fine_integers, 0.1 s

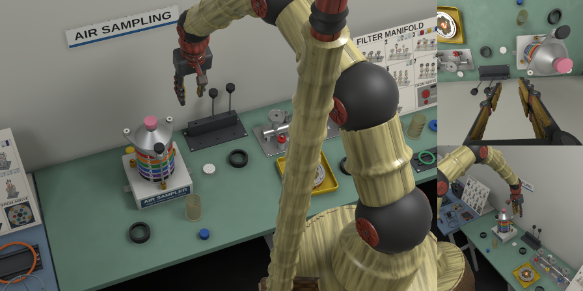R 632 373 300, 15 7 -99, -33 94 1, 42. Base. Camera -508 321 1500, 62 -1 -78, -2 -100 1
63208,37299,29978,-5037,29336,608,4239,0,0,0

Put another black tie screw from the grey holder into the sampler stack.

67721,34832,28660,-5020,29271,562,4239,4,-6,-1
